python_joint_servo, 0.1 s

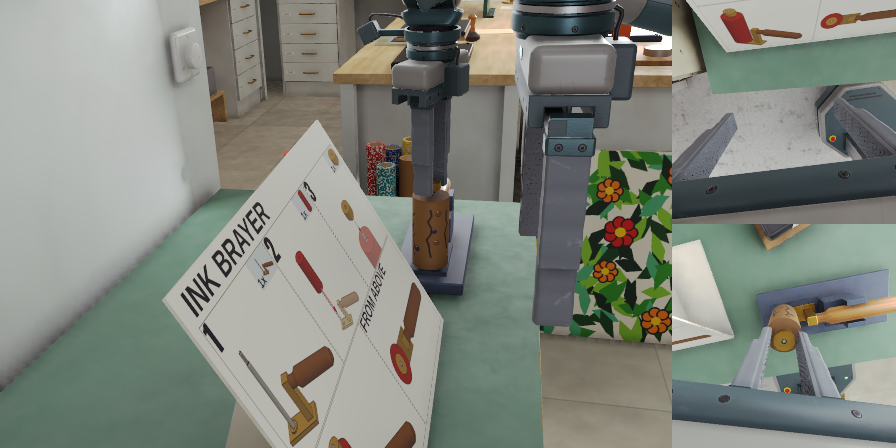R joints 104 9 -92 92 -77 90 -74, 564 59 149, 0 0 -100, -39 -92 0, 33. L joints 146 71 -126 111 111 -101 36, 463 469 242, 0 0 -100, 0 -100 0, 128. Torso joints 608. Base. Camera 524 951 481, 17 -90 -40, -98 -17 -4
right.servo_j([1.812, 0.156, -1.607, 1.605, -1.335, 1.563, -1.297])
right.gripper.move(0.033)
left.servo_j([2.555, 1.244, -2.206, 1.938, 1.944, -1.761, 0.633])
left.gripper.move(0.128)
torso.move(0.608)
base.move(0.000, 0.000, 0.000)

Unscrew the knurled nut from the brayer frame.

right.servo_j([1.847, 0.153, -1.655, 1.603, -1.300, 1.522, -0.663])
